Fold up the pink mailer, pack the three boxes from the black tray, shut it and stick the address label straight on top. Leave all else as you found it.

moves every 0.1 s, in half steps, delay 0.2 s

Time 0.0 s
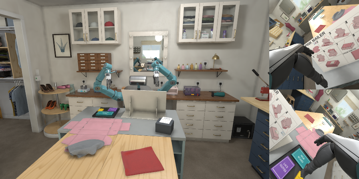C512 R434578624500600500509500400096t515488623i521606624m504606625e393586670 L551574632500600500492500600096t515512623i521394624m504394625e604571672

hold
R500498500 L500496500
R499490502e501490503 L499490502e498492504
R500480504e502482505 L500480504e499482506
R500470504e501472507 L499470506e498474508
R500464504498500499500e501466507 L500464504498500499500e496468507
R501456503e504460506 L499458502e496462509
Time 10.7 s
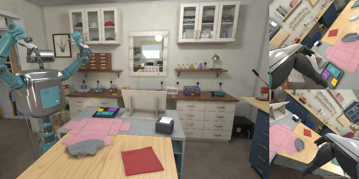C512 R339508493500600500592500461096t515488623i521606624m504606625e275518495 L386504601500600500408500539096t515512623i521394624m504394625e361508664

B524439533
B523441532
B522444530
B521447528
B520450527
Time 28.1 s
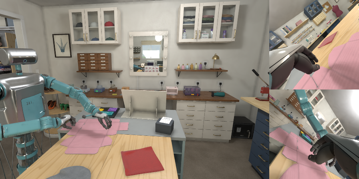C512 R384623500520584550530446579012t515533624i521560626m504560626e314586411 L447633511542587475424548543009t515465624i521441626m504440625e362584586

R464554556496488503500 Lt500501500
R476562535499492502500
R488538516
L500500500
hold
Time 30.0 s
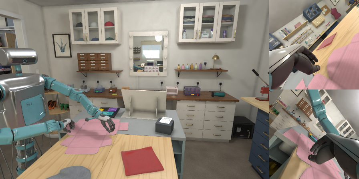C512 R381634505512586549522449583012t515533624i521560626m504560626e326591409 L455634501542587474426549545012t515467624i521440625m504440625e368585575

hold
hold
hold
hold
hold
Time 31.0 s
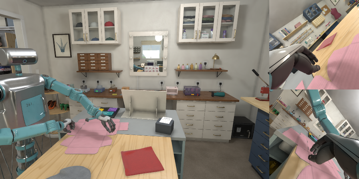C512 R380634506513586549522450584012t515533624i521560626m504560626e326591409 L454634502542587474426550545012t515467624i521440625m504440625e368585576

R502528501 L498526499
R499514502 L499516502
hold
hold
Rt501499501 Lt500502501
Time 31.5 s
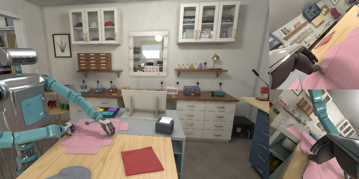C512 R380641506513586549522450584011t515534624i521560626m504560626e324596411 L454641502542587474426550545010t515465624i521440625m504440625e365589573

R502502501 L500502500
R507502504t501498501 L495502502
R513502504 L489502504t500503501
R515502505t500497501 L487502505
R514502503 L487502505t500504501
R510502494500502500500t499496501 L492502498
R506502483t498496501 L497502492t500505501
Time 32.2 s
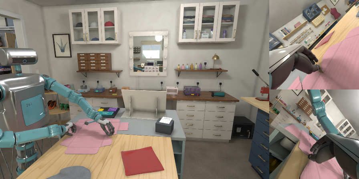C512 R382641507512586549522450584010t517535624i521560626m504560626e325596413 L452641503542587474426550545010t515465624i521440625m504440625e365590576

R503502470498504499500 L500502487500502500500
R503502462498506499500t497496501 L503502481
R505502453500506500500t498495501 L503502479t501505501
R506504447500506500500e476492477 L503504477
R507504441500508500500e475488474 L503504481
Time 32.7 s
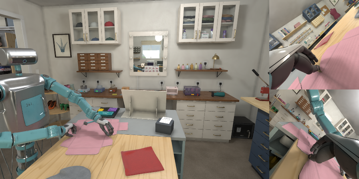C512 R384641502514587548524450583011t516535625i521560626m504560626e323596411 L451640501542587473426550545011t514466624i521440625m504440625e365590575

R509504440500508500500t498495500 L503504486500502500500t502504501
R511504441500508500500 L503504495t502504501
R514502444499510502500 L501504498
R514502449499510502500t498495501 L499504506t502504501
R517502452500508500500 L497504514t502504501
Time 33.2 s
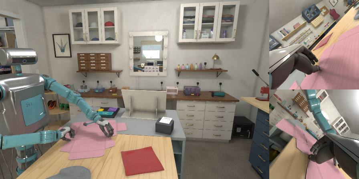C512 R386641488518586547529449581011t515534624i521560626m504560626e317594405 L452640497542587473427550546012t514467624i521440625m504440625e365589570

R518504458500508500500t499495501 L495504520500502500500
R519504462498508499500 L496504522
R516502472498506499500 L497504519
R514504480500504500500 L499504515t499505501
L500504509t498505501
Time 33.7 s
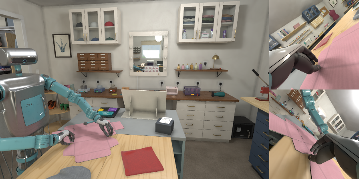C512 R390641476521586546536450579012t515533624i521560626m504560626e313593402 L451640501542586473427550547011t517466624i521440625m504440625e365590575

hold
L501504503t497505501
Rt497495502
Lt497505501
Lt497505501
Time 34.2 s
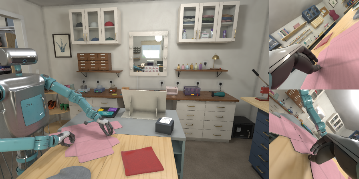C512 R392641474521586546537450578012t516533624i521560626m504560626e313593403 L450640502542586472427550547011t517466624i521440625m504440625e365590577

hold
Lt497505501
L508498511502498501500t497510500i500495500m500496500
L519484529504494502500t497514500i500493500m500493500
R503504499 L532474549503492504500t498513500
Rt496494500 L542480563502488505500t499509500
L546490569502486505500t501498500
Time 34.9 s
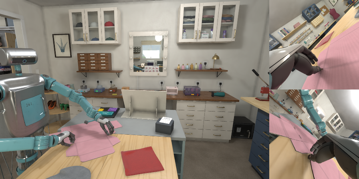C512 R392640474521586546537450578012t516534625i521560626m504560626e313593402 L453638507542587475426549546026t513476625i521435625m504435625e367587581

L543496566504488506500t502494500e514468507
L536500553502490505500e512472499
R501504498 L524508537501492503500
Rt498495501 L511516519502496501500
L502520505
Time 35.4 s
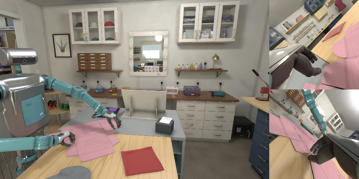C512 R392640474521586546537450578013t514533624i521560626m504560626e313593402 L462636522540590480419544539027t514475625i521433625m504433625e369581582

L497518501
L490512502
R500504500t499495501 L487506505
R501504503 L486504506
R501504503500502500500 L486502506
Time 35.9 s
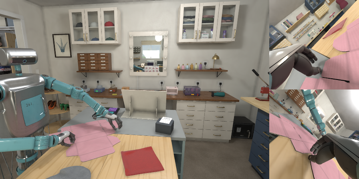C512 R392640474522586546537450578012t514533624i521560626m504560626e313593402 L462640525540590482418544537024t515472624i521433625m504433625e368583583

R504504497t499496501 L488502507
R504506491500502500500 L488502510t501503500
R509504487500504500500t499497501 L486502511
R512504484498504499500 L482502514500498500500t501504501
R515504483498504499500 L481502515t500504501
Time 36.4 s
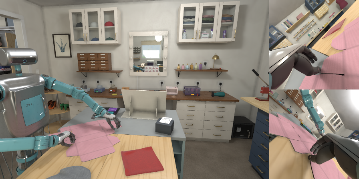C512 R393640473522586545538449577012t515533624i521560626m504560626e313593402 L459640527540590482418544537024t515472624i521433625m504433625e367585590

R518504482500506500500 L479502521
R520504481500506500500t498495501 L475502523500498500500
R525504481500506500500e512496503 L472502526t500504501
R529504483500506500500 L470502530
R534504485498508499500 L466504532499498502500
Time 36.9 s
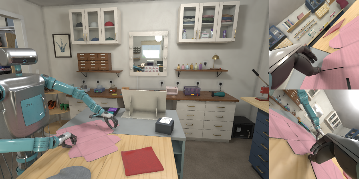C512 R397640469524586544542450576011t516534624i521560626m504560626e314593403 L453640532541590482418544536025t515473624i521433625m504433625e364587600

R536504491498508499500 L461504534e480502550
R542504492500508500500t497495501 L460504536500498500500t499505500e477500551
R546504496500508500500 L462506537
R552504499500508500500t497495501 L465506534502498501500
R556504503498508499500 L467506531t499505501
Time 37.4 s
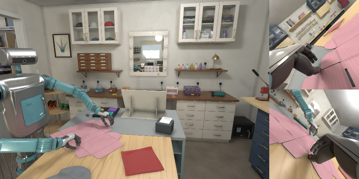C512 R405640466527586543546450573012t516533624i521560626m504560626e318593405 L444640540541590483417544535024t516472624i521433625m504433625e359588611

R558504504498508499500 L472504526499498502500t499506501
R555506507500506500500 L472504524
R552506508500506500500 L474506521500498500500
R549506509498508499500 L476506517
R548506510498508499500 L480506514
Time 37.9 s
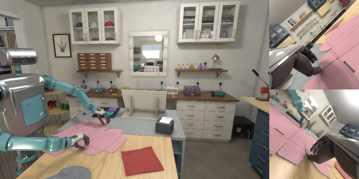C512 R419640466529586541551449570013t515533625i521560626m504560626e328594413 L435640548541590483417544533026t515474624i521433625m504433625e353588620

R546506511 L485506513502498501500t500505501
R543506512500504500500 L490506511
R539506510500506500500 L493506510
R535506510498506499500t497497501 L496506507
R530506508t497497500 L497504505499498502500
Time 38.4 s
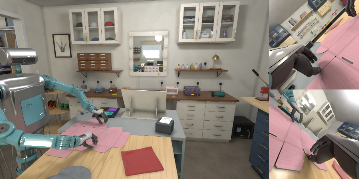C512 R432640469531586540555450567013t515533625i521560626m504560626e339593425 L430640552541590485416544532025t515473624i521433625m504433625e349589625

R523506507t498497500 L500506504
R513506504500502500500 L501506503500500500500t499505501
hold
hold
R481486484t500497501e476494453 L512478512503506504500t499502501i500502500m500502500
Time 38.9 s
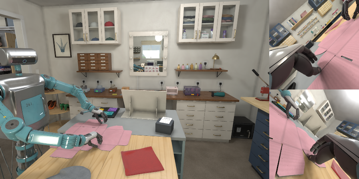C512 R438640471532586538556450566013t514533624i521560626m504560626e343592431 L429640553541590485416544532026t516474624i521433625m504433625e348589626

R459468466501502498500e452494416 L522456520506514510500t499496500i500505500m500505500
R442466456507502495500t501501500 L520454514509522513500t500493500i500505500m500505500
R434478452512502488500t502503500 L511474505511528519500t500492499i500505500m500505500
R434488452517502484500 L508486502512530521500t501494498i500503499m500502499
R441494453519502485500 L509486500513530520500t501486496i500509497m500505498
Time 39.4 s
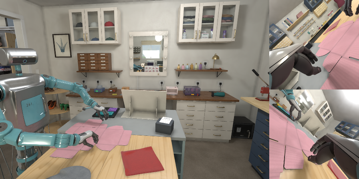C512 R430635465534585539556448564015t514530625i521560626m504560626e334592418 L432633555534593485417537541020t515472625i521437626m504437625e352579628

R461498470513502491500 L507486499514526518500t500498500i500502500m500501500
R486500488 L507486504512522517500t500493498i500505498m500503499
L507490504506522514500t499506502i500496501m500499501e517468479
L504496502497524505500
L498502499487526496500m500498501
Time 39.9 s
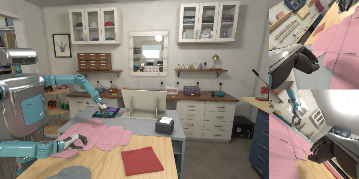C512 R419633456543577548552436556012t515533625i521560626m504560626e319598409 L434630556514599490427517566002t516461622i521445624m504442624e362557622

L496508503479524488500i500498501
L497512505475520483500
L497512505471518481500
L497512505472518480500
L497512505472518480500
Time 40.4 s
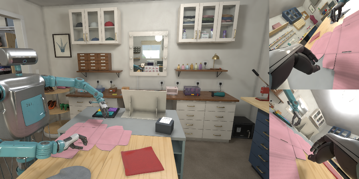C512 R419633456543577548552436556012t515533625i521560626m504560626e319598409 L434630556516595475442530576012t515467624i521440625m504440625e357570625

L498514504472518480500
L500514504470518479500
L498512504475514483500
L498506504487506491500
L500502500495502496500
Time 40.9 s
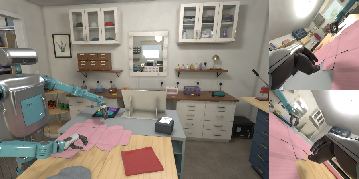C512 R419633456543577548552436556012t515533625i521560626m504560626e319598409 L434633556526581448462559572012t515467624i521440625m504440625e350591622

hold
hold
hold
hold
R499500502
hold
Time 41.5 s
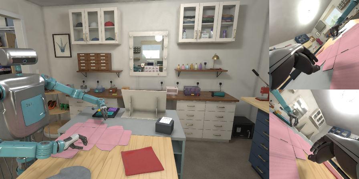C512 R419633456543577548552436556012t515533625i521560626m504560626e319598409 L434633556528576442467565569012t515467624i521440625m504440625e349594620

hold
R500518504 L499516497e496516485
R501532507 L499532493502500501500e494528475
R503532508 L497534492
R504522506 L498524495
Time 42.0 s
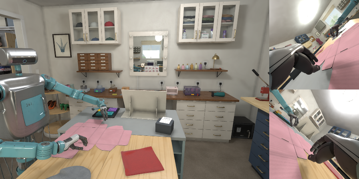C512 R419637457543577548552436556012t515533625i521560626m504560626e319600411 L433637556528577442467564569012t515467624i521440625m504440625e349597617

R502516505 L499516497
R500516504 L497514496
R499512502 L499510497
Rt500498500
Lt501503501
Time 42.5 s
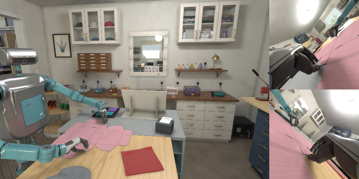C512 R419641458543576548552435556009t515536624i521560626m504560626e320602414 L433641555528577442467564569010t515464624i521440625m504440625e349599615

Rt500495501
R501504503 L500504496t501504501
R502502510t500494501 L498504490t501505501
R503502517t500493501 L497502483t501506501
R502502519 L498502481
R503504517 L498502481
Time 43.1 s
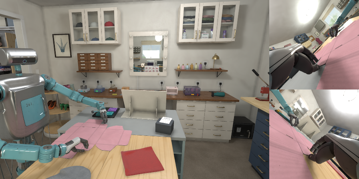C512 R419641459543576548552436556010t515535624i521560626m504560626e320602414 L433641554528577442467564569010t515465624i521440625m504440625e349599615

R501504512500498500500 Lt501505502
hold
R503496508t502497502e503492495 L499496493t503502501
R502484510t503497502 L498486490
R501474512t504499501 L499474488
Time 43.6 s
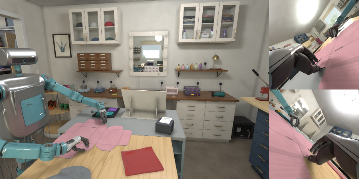C512 R419640461543577547551436557014t513532624i521560626m504560626e321602414 L433640552528577443467564569014t513468625i521440625m504440625e349599615

R500466513t504503500 L498464486t504497500
R502462519499500502500t505506499 L496462480502500501500t504494499
R504462524496500505500t505509499 L497462474505500504500t505492499
R504466529495500506500t506511498 L496466471506500505500t506489498
R504474529495498506500t507513498 L494474471506500505500t507488498e515470510
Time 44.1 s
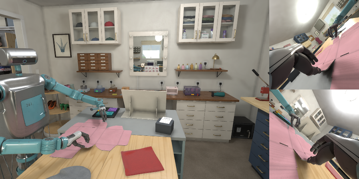C512 R420631464542579545553438558021t512524626i521560626m504560626e322596409 L433631549528579445466562571020t512475626i521440625m504440625e349595619

R504488524497498505500t508514497 L495488478t507487497
R504500511t508513497 L499500488499502502500t507488497
R498506486505500498500 L504506515496502500500t506492498
R495502464507500495500 L507502537492502498500
R494496468 L505498531493500496500t499503501
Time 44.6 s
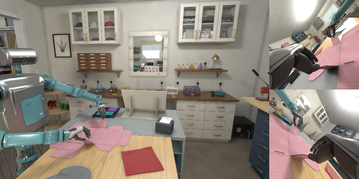C512 R420627467539581543554442560008t518538623i521560626m504560626e324590407 L432627546526581447465559573007t517462623i521440625m504440625e351591621

R495496487504500497500t497496501 L500498513t496506502
Rt496494502
R502502501t496494502
R502500505497500501500t497494501i500502500m500503500 L500504500t499504500i500498500m500498500
R505502527488494507500i500503500 L500524509498500499500
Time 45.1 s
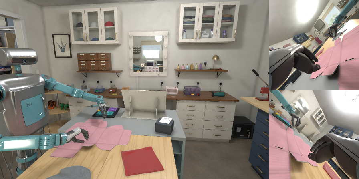C512 R420627462541579546553438558011t517535624i521560626m504560626e321593407 L433627551527579444466562571011t516466624i521440625m504440625e349593621

R508506551479488516500i500502500e551452505 L500548518496500498500m500498500
R509508563472486520500e563442513 L502560523496500498500
R510508561471486519500e564444525 L501556521496500498500
R508506562473486518500e565450536 L499532511
R508506562472488520500 L500512504
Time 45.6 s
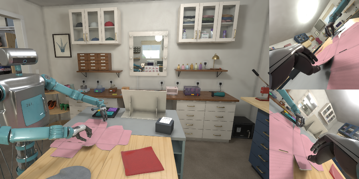C512 R421629472529589535553455571017t515531625i521563626m504563626e330586409 L433637555528577443467564569016t515469624i521438625m504437625e348597618

R509508563471488519500
R509508563471486519500 L500500500
R509510564472486520500
R508514562473488518500
R507534546480490513500
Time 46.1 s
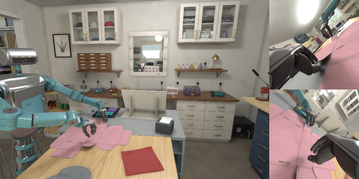C512 R422632488509599513549484586017t515531625i521563626m504563626e347574422 L433639556528577442467564569016t515469624i521438625m504437625e348599616

R504552529488494507500 L499500497
R501554512 L498500486
R501540503 L496502471
R500522500500500500500 L495504464
L497502465
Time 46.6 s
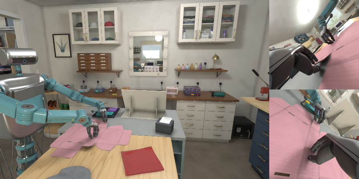C512 R423641496500600500544500590017t515530625i521562626m504563626e354575440 L433639554528577442467564569016t515469624i521438625m504437625e348599616

L501488476
L501474485502500501500
Ri500501500 L502464483507500504500e510470525
Rt500501500 L501462476513500506500e519458525
L500466469516500508500
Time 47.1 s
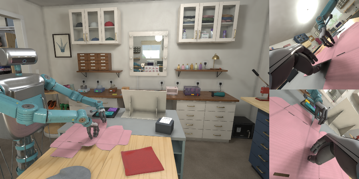C512 R423641496500600500544500590018t515530625i521562625m504563625e355576441 L432635546527578444466562571017t515469624i521438625m504437625e349597617

Rt500502500i501502500 L500470464516500508500
L500474460516500508500
L498480454516500508500
Ri499500500 L497490452516500508500t500498500
Rt499502499i499499500 L498498450516500508500
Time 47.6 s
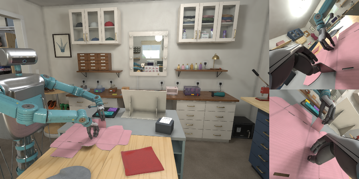C512 R423641496500600500544501590018t515530625i522563625m504563625e355576441 L431628538522587455462550578018t515470625i521438625m504437625e355588619

Rt499503499m499500499 L498504450513500506500e532464471
L497510452511500505500
L497522456t501497499
Rt500504499i500498500m500499500 L497530461
Rt501509498i500495499m501498500 L495538469
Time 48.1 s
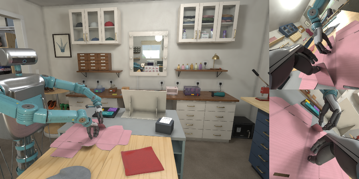C512 R423641496500600500544500590018t515530624i521563625m503563625e355576441 L429629526517593466460538584017t515470625i521438625m504437625e363578612

R497512496t501514496i500492497m501496499 L497540474
R497480492503500499500t501514496e496482476 L500542482
R496444480507502495500t501506498i500495498e493466452 L501538489t501500500
R495440464515508487500t499490503i500506502m500504501 L498524495500498500500t500501501
R492472445523510485500i500507503 Lt500505502
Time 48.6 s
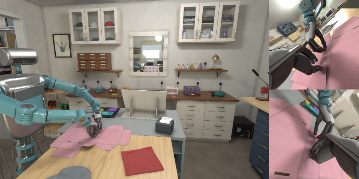C512 R423638495501600501544499590000t516542621i521556623m504559624e354575439 L429638519517593466460538583013t515466623i521438625m504437625e364583605

R493494437528512485500 Lt500508502
R494500435529512483500m500501501 Lt501510503
R493500437527512482500 Lt501511503
R493502437527512482500 Lt501512503
R493502437529512483500 Lt501513503
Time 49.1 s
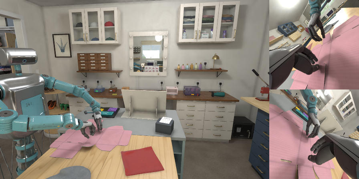C512 R421632480518595524551470580017t515531624i521563625m504563625e340579416 L429639519517592466459538583010t515463623i521438625m504437625e364584604

R492502438529512483500 L496520498t501514503
R492502438527512482500 Lt501515504
R494506439527512482500e446550487 Lt501516504
R494532448523510485500e457554506 Lt501516503
R497556465517508488500 Lt501517503
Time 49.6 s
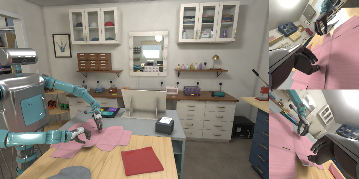C512 R420631466535584541552446566017t515531624i521563625m504563625e327590409 L429638518517592466459538583012t515465623i521438625m504437625e364584604

R502548496 Lt501517503
R505524522503502499500 Lt501518503
R507510535
R506506534 Lt501519503
R506488525 Lt501520503
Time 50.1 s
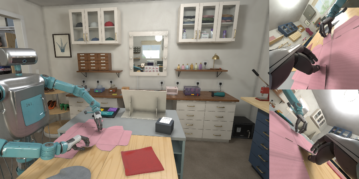C512 R420639463543576548551435557017t515531624i521563625m504563625e321600413 L429638518518592466459538583013t515466624i521438625m504437625e364584604

R506470519497500501500
R506462519492500507500 Lt501521503
R507462526488500510500
R508466533488500512500 Lt501521502
R510472538487500514500e542432487 Lt501521502
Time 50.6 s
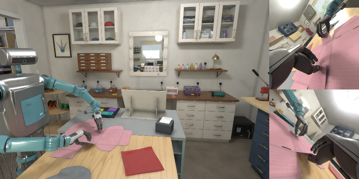C512 R421633470540580544554441560018t515530624i521563625m504563625e325594411 L429638518518592466459539583014t515467624i521438625m504437625e364583603

R511476541487500514500t501501500e548428497 Lt501522502
R510482543487500514500e550430507
R510490547488500512500t501502500e551434518 Lt501522503
R511498550488500512500
R511506550490500511500 Lt502523503
